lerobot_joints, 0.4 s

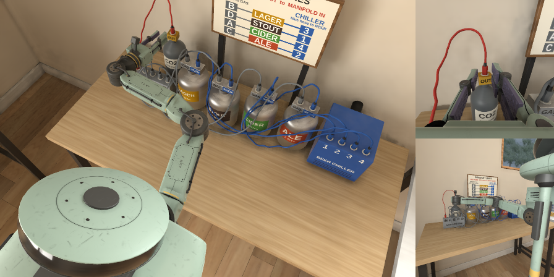R joints -3 98 -88 82 9 -93 -93, 884 383 1064, 99 -12 -1, -12 -99 1, 28. Torso joints 573. Base. Camera 65 -249 1950, 47 23 -85, 46 -89 1
{"j1.pos": -3.4, "j2.pos": 98.4, "j3.pos": -88.3, "j4.pos": 82.1, "j5.pos": 8.5, "j6.pos": -92.9, "j7.pos": -93.2, "grip.pos": 24, "t1.pos": 573.4, "forward.pos": 0.0, "left.pos": 0.0, "turn_left.pos": 0.0}

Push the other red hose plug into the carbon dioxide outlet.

{"j1.pos": -5.2, "j2.pos": 103.0, "j3.pos": -84.3, "j4.pos": 92.5, "j5.pos": 12.4, "j6.pos": -106.4, "j7.pos": -95.5, "grip.pos": 24, "t1.pos": 572.8, "forward.pos": 0.0, "left.pos": 0.0, "turn_left.pos": 0.0}
